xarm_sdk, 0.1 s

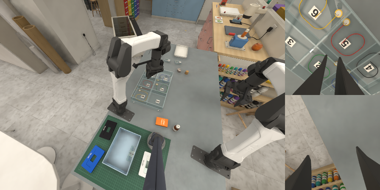R 399 -293 117, -4 3 -100, 4 100 3, 75. L 326 229 142, -8 -4 -100, 75 66 -8, 18. Camera -99 34 632, 47 26 -84, 49 -87 0
right.set_servo_cartesian([398.9, -293.3, 117.0, 178.4, -2.1, 177.9])
right.set_gripper_position(850)
left.set_servo_cartesian([325.6, 229.2, 142.2, -175.4, -1.4, 131.2])
left.set_gripper_position(208)

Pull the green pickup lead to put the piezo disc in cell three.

left.set_servo_cartesian([339.0, 215.3, 128.8, -173.9, -1.9, 112.4])
